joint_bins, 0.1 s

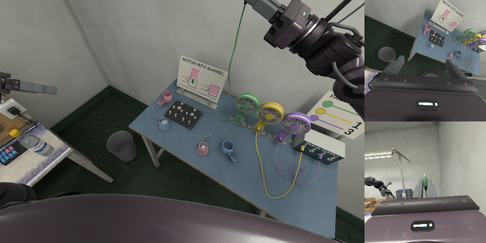R joints 46 58 -34 116 -7 19 83, 529 -70 638, 38 86 34, 91 -41 0, 11. L joints 46 134 -55 117 -28 45 -72, 375 470 436, 56 -39 -73, -22 -92 32, 110. Torso joints 841. Base. Camera 116 14 742, 57 9 -82, 15 -99 0

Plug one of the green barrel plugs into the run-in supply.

128 128 128 129 128 127 128 1 129 129 127 128 128 129 127 255 128 129 128 128
